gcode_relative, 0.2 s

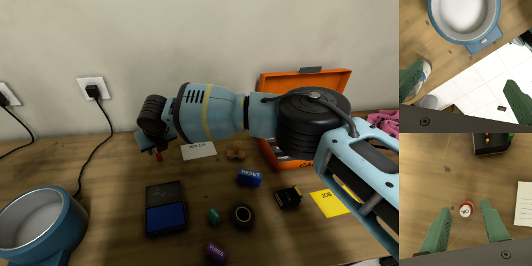R 617 67 866, 35 13 -93, 37 -93 1, 40. L 341 379 1051, 0 1 -100, -76 -65 0, 110. Base. Head -9 43. Camera 197 -12 1313, 72 -11 -68, -15 -99 0

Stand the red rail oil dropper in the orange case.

T1 G91 G1 X0.4 Y0.0 Z-1.6
